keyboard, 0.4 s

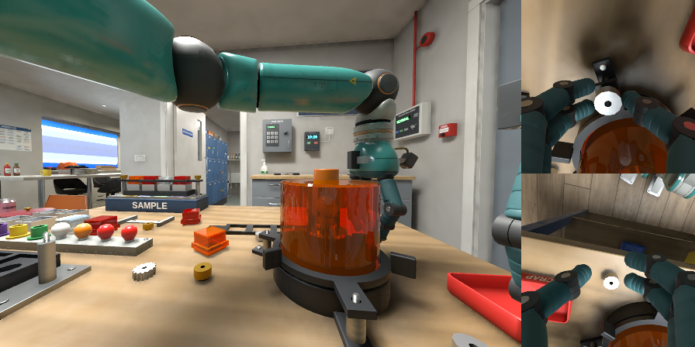R 185 73 81, 2 100 0, -99 2 -15, 31, tips 0 -25 146, 12 23 146, -12 23 146. L 197 101 306, 0 100 -1, 7 -1 -100, 25, tips 0 22 146, 12 -20 146, -12 -20 146. Base. Camera 163, 0 3 100, 100 0 0

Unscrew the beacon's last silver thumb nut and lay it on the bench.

L> a1 e6 x8 thumb 0 -4 0 index 0 4 0 middle 0 5 0
